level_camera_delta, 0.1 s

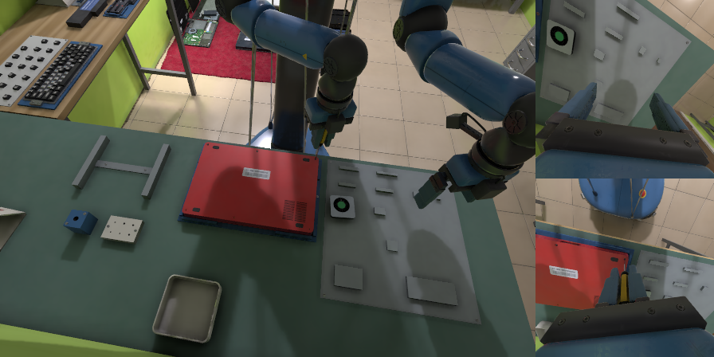R 137 530 427, -1 100 -1, 97 1 24, 18. L 366 498 259, 0 100 0, 99 0 14, 94. Base. Camera 633, 1 86 52, 100 -2 0

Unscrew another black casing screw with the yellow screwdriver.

R499500499501555499482 L500500500 B500500500
